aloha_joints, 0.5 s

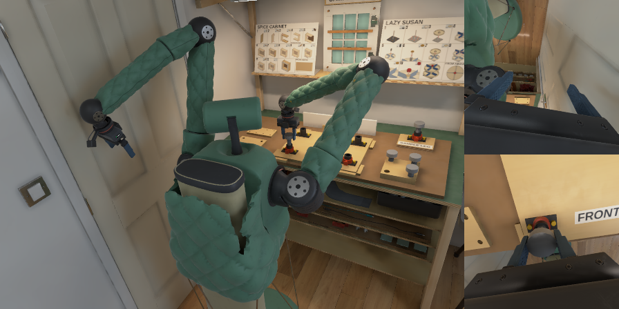R joints 127 16 -123 110 -61 61 73, 654 64 129, 0 0 -100, 5 -100 0, 48. L joints 157 -3 24 135 20 84 13, -119 426 426, 32 12 -94, 6 99 15, 110. Torso joints 575. Base. Camera -765 -585 991, 69 51 -51, 52 -84 -14
[2.744, -0.057, 0.421, 2.351, 0.352, 1.459, 0.222, 1.00, 2.212, 0.278, -2.151, 1.922, -1.061, 1.067, 1.278, 0.44, 0.575, 0.000, 0.000, 0.000]

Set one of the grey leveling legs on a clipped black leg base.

[2.743, -0.057, 0.421, 2.350, 0.352, 1.461, 0.223, 1.00, 2.359, 0.158, -2.334, 1.918, -0.851, 0.901, 2.269, 0.35, 0.574, 0.000, 0.000, 0.000]
